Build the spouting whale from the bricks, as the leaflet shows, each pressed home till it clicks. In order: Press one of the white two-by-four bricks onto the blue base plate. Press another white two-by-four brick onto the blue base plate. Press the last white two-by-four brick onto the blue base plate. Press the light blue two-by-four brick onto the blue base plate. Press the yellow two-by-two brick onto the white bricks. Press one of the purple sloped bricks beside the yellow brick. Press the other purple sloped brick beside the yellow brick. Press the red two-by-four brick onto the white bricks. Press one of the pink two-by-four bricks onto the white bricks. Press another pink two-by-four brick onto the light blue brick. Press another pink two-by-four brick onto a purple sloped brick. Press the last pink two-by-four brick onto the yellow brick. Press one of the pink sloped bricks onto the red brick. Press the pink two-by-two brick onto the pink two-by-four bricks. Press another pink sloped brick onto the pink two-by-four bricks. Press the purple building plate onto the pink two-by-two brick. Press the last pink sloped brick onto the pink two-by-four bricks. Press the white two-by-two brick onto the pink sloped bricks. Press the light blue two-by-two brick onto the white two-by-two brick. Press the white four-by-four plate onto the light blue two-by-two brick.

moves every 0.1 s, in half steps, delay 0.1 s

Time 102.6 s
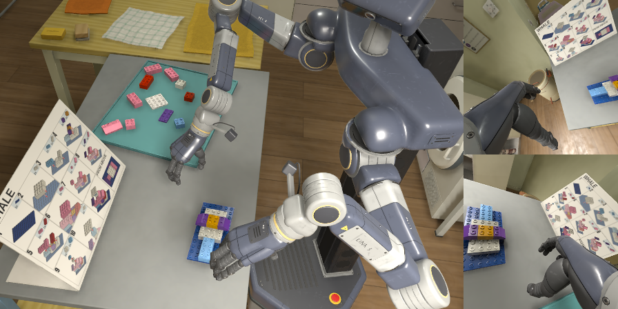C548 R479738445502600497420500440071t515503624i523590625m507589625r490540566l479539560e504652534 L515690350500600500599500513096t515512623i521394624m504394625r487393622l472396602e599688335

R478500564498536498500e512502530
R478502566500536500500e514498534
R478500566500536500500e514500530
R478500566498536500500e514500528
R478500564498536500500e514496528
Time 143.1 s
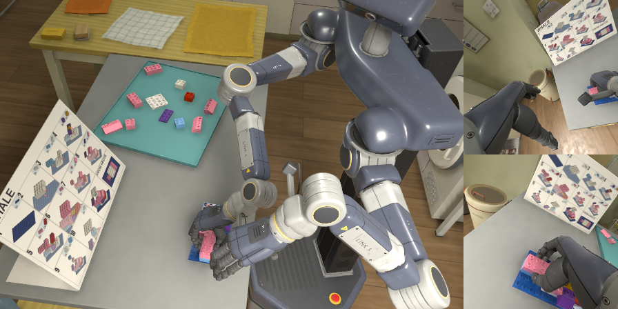C548 R495749391496598483402500520026t515525624i524565625m506566625r490543556l478542551e512674468 L515690350500600500599500513096t515512623i521394624m504394625r487393622l472396602e598688335

R502502502t501509498i499495499m500496499
R502500502t500499500i500501500m500501500
R504498502t500498500i500502500m500502500
R504494502t500497500i500503500m500503500
R502478502t500497500i500504500m500504500e500484498
R500462506t500494500i500508500m500507500r500498503l500499504e498474502
R496452520500504500500t500496500r500497504l500499503e490470516
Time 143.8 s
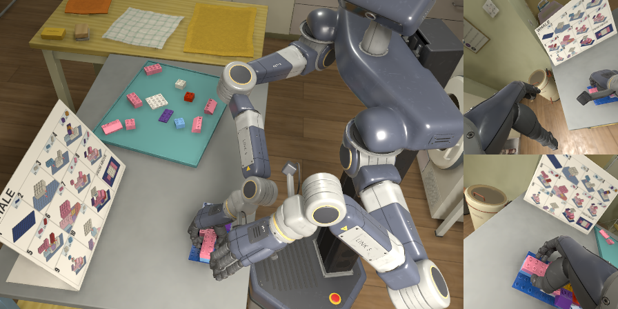C548 R495746391497599483402500520035t515521624i524570626m506571625r490543556l478542551e512672468 L515689350500600500599500513096t515512623i521394624m504394625r487393622l472396602e599687335

R492452538502506500500r500498506l501498505e482472530
R480466566502508500500l500500503e472472548
R472484592502512500500l500500503e464478568
R469494606502514498500r500500502l500500503e464484576
R469498606502514498500t500501500r500500502l500500502e470480578
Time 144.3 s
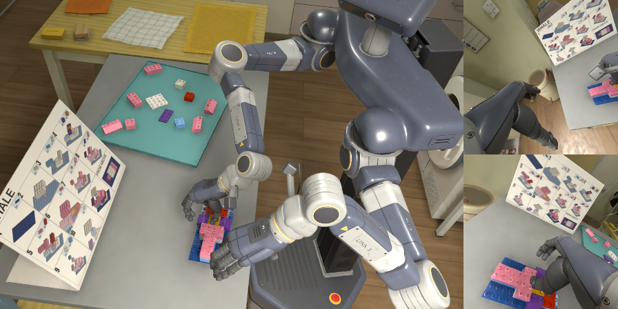C548 R490738408495599485404500528044t515517624i524576626m506575625r490540563l478540557e506664479 L515690350500600500599500513096t515512623i521394624m504394625r487393622l472396602e598688335

R471500606504512500500r500500502l501500501e476482578
R471500604504512500500r500500502l501500501e480486582
R471500604504514498500e486486580
R469500606502514498500l500499501e492486580
R469500606502514500500e496486584
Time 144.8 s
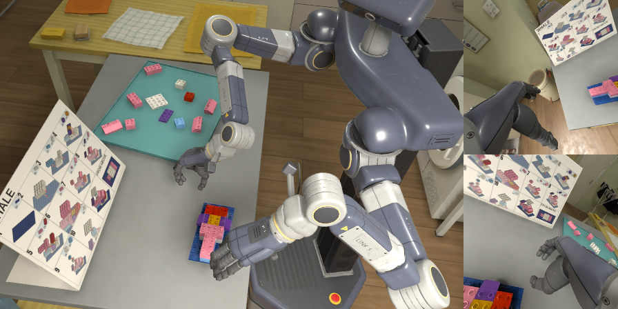C548 R481738437495599488408500540043t515518624i524576626m506575625r490540566l479540559e499659502 L515690350500600500599500513096t515512623i521394624m504394625r487393622l472396602e599688335

R469500606504512500500e502486582
R469498606504512498500e508486582
R471500604502514498500e514484582
R471500604502514498500e518486578
R469498606504512498500e522490574
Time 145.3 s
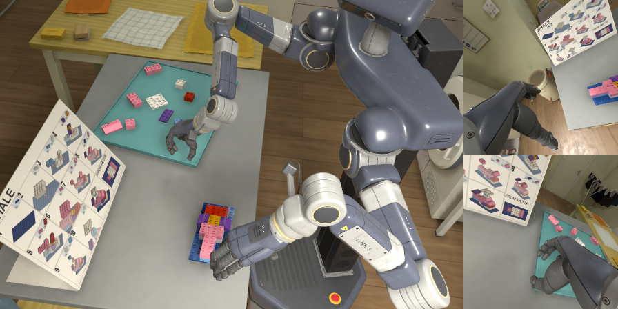C548 R473738466495599491414500552043t515518624i524576626m506575625r490540566l478539560e501655526 L515690350500600500599500513096t515512623i521394624m504394625r487393622l472396602e599688335

R469500606502512500500e528488574
R471500606502514500500e532486570
R469498606502514498500e534486564
R469500604502512498500e534496562
R469500604502512500500e536518568
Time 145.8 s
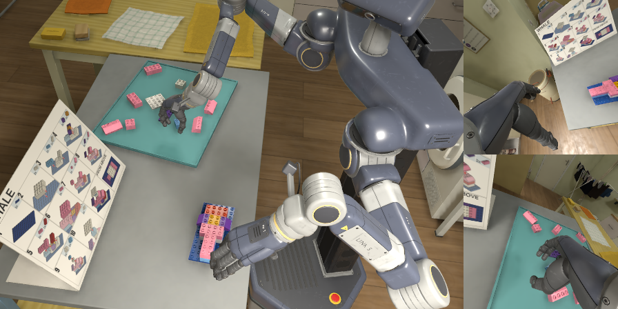C548 R464738493495600493421500561043t515518624i524576626m506575625r490540566l478539560e509651546 L515690350500600500599500513096t515512623i521394624m504394625r487393622l472396602e599688335

R471500604502514500500e538538570
R469500606502514498500e538534560
R469500606504512498500e536516546
R469498604504512500500e532508536
R471500604502514500500e530504530
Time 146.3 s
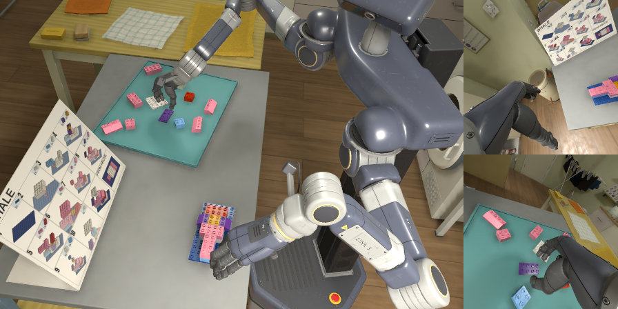C548 R454738525496600496429500571043t515518624i524576626m506575625r490540566l478539560e520657564 L515690350500600500599500513096t515512623i521394624m504394625r487393622l472396602e599688335

R471500604502514498500e526502524
R469498604502514498500e520504518
R469498604502514498500e514510514
R469500604502512500500e508512510
R469500604502512500500e506514508
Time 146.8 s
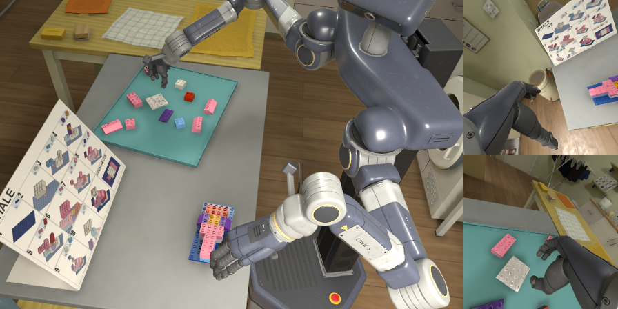C548 R445738554498600498439500580043t515518624i524576626m506575625r490540566l478539560e527658570 L515690350500600500599500513096t515512623i521394624m504394625r487393622l472396602e599688335

R471500604502514498500e498518502
R470500602502514498500e494520498
R470500596502512500500e488522494
R476504582502510500500
R482508564502508500500
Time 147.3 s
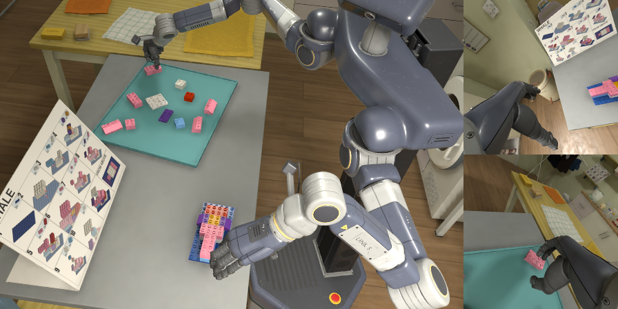C548 R437739582500600499449500586043t515518624i524576626m506575625r490540566l478539560e527663571 L515689350500600500599500513096t515512623i521394624m504394625r487393622l472396602e599688335

R490514540502506500500
R496520518
R498516506
R500508500
R502502500
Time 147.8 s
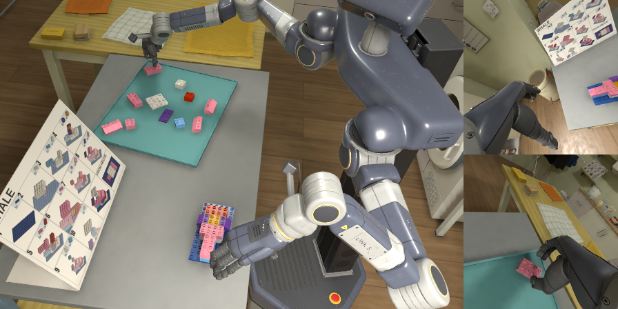C548 R434743590500600500452500588043t515518624i524576626m506575625r490540566l478539560e524669569 L515690350500600500599500513096t515512623i521394624m504394625r487393622l472396602e599688335

hold
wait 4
R502498498
hold
R502498498
hold
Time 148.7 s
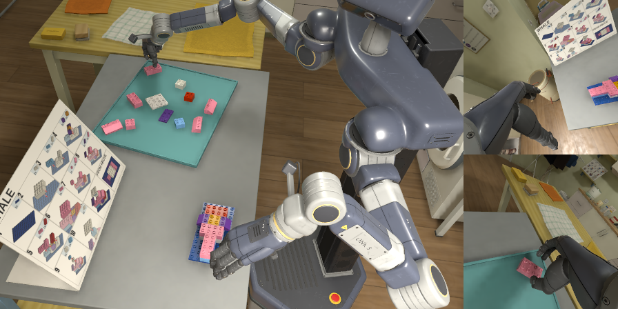C548 R434744590500600500452500588043t515518624i524576626m506575625r490540566l478539560e524670569 L515690350500600500599500513096t515512623i521394624m504394625r487393622l472396602e599688335

hold
R504514500
R504528498498502500500
R502536498
R502534500500500500500
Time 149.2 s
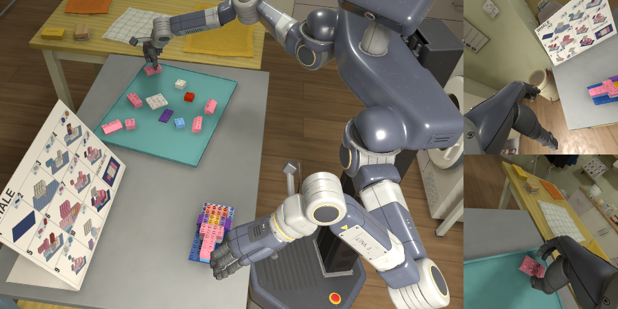C548 R435748589500600499453500588043t515518624i524576626m506575625r490540566l478539560e523671569 L515689350500600500599500513096t515512623i521394624m504394625r487393622l472396602e599688335

R502522500
R502510500e492502494
hold
hold
hold
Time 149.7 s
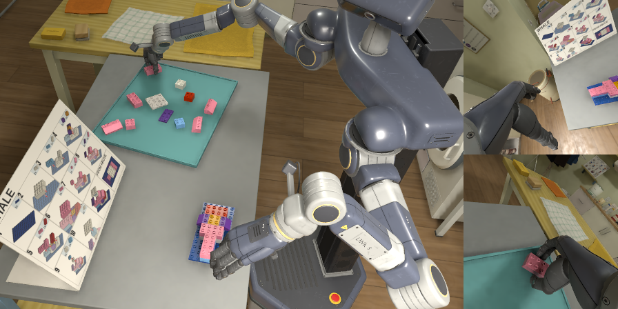C548 R435752589500600500453500588043t515518624i524576626m506575625r490540566l478539560e522674568 L515690350500600500599500513096t515512623i521394624m504394625r487393622l472396602e599688335

Rt500503500i500495500m500496500
Rt500504500i500494500m500495500
Rt500504500i500494500m500495500
Rt500504500i500494500m500495500
Ri500494500m500495500
Rt500503500i500494500m500495500
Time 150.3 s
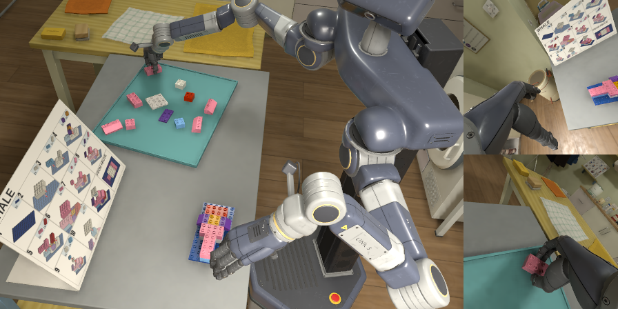C548 R435752589500600500453500588031t515523624i524568626m506569625r490540566l478539560e522674568 L515690350500600500599500513096t515512623i521394624m504394625r487393622l472396602e599688335

Rt500499500i500499499m500495500
Rt500509499i499495499m500497499r500500499l501500499
Rt501519495i498491497m500494497r500500497l501500497
Rt502528492i498488496m499491495
R502496500t503525492i498488496m499490495r500500497l501500497
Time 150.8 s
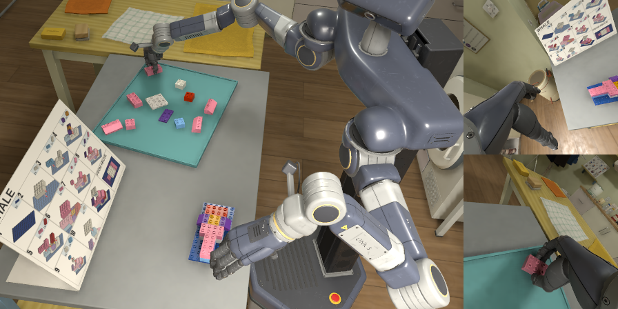C548 R435752589500600500453500588027t515524624i523565625m507566625r490540564l479539558e522674568 L515690350500600500599500513096t515512623i521394624m504394625r487393622l472396602e599688335

R502482500t503525493i498486496m499488496r500500497l501500497
R504464498t503525492
R508450486500498500500r500500497l500500498
R514448468500494500500i499486496r500501497l500500498
R526462438500490500500e520458512
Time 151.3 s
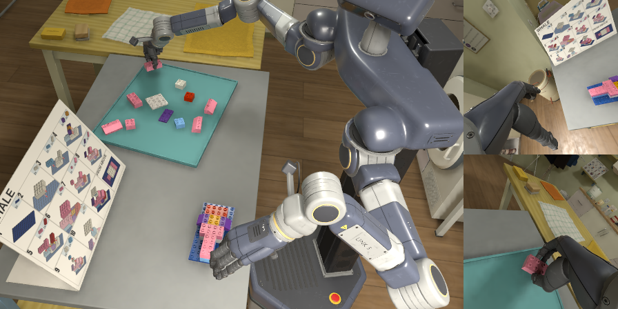C548 R435744587500600500452500588026t515525624i523565626m506566625r490540560l479539554e524670569 L515689350500600500599500513096t515512623i521394624m504394625r487393622l472396602e599688335

R534480412500486500500m500488495r500501498l500501498e516460508
R540492402500486498500e508470502
R540496398500486498500e506478500
R540496398500486500500r499501499l500501499e500482496
R540496398498486500500e494484492
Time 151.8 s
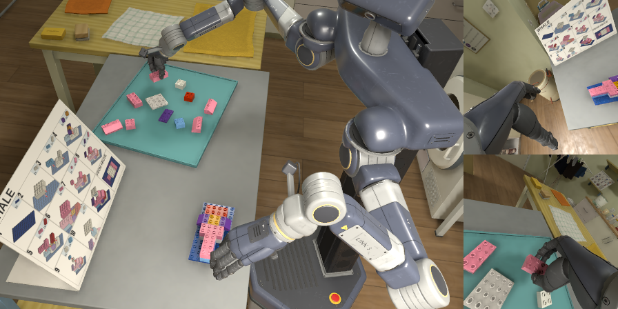C548 R445740562500600501441500581026t515525624i524565626m506566625r490541557l479540552e528660571 L515690350500600500599500513096t515512623i521394624m504394625r487393622l472396602e599688335

R540496398498486500500e488488488
R542498398500486500500r500502499l500501500e486504490
R540498398500486498500e482520490
R540498398498486498500e474516480
R540498398498486500500e470504474
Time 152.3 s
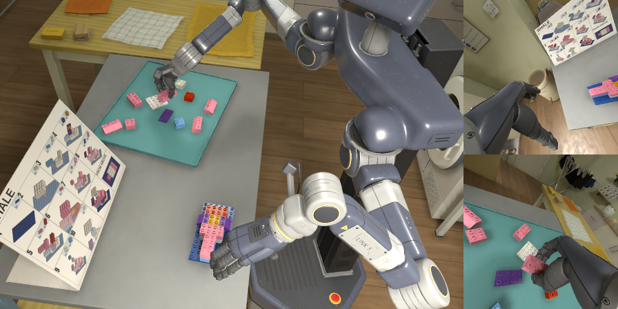C548 R455739533500600500431500572026t515525624i524565626m506566625r490543556l478542551e525660569 L515690350500600500599500513096t515512623i521394624m504394625r487393622l472396602e599688335

R540496400500486500500e464500466
R540496400500486500500e460502458
R540496398500486500500e458506454
R540496398500486498500e456508446
R540498400500486498500e456508440
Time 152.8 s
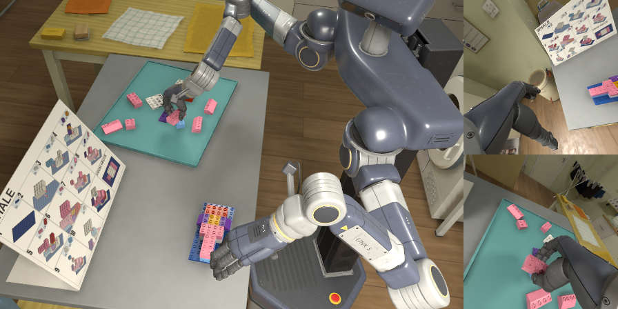C548 R465738507499600500422499563026t515525624i524565626m506566625r490543556l478542551e515661559 L515690350500600500599500513096t515512623i521394624m504394625r487393622l472396602e599688335

R540498400500486500500e458506436
R540496400498486500500e460512426
R540496400498486500500e464508420
R540498400500486500500e468494412
R540498400500484500500e474496406
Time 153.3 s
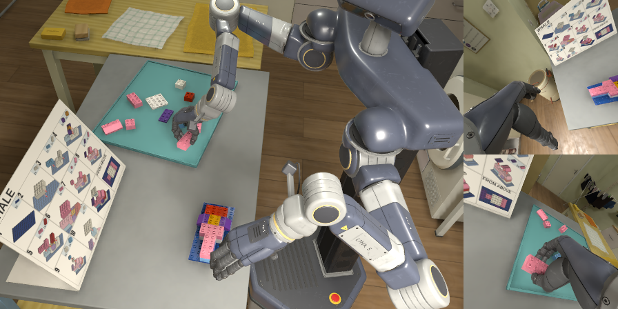C548 R477738476500600500414500551026t515525624i524565626m506566625r490543556l478542551e503663539 L515690350500600500599500513096t515512623i521394624m504394625r487393622l472396602e599688335

R540496400500486500500e478508412
R540496400498486498500e486514408
R540498402498486500500e492514410
R540496402500486500500e500512404
R540496400500486500500e506510406
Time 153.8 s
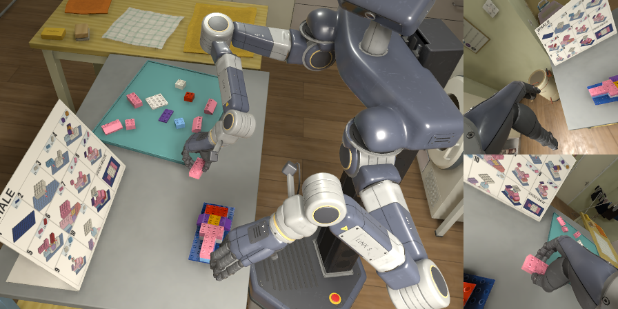C548 R487737447500600500408500538026t515525624i524565626m506566625r490543556l478542551e498664513 L515690350500600500599500513096t515512623i521394624m504394625r487393622l472396602e599688335

R540496400498486500500e512512410
R540496400498486500500e518512412
R540496402498484500500e524508414
R540498406498486500500e530508416
R534500420500488502500e530508430
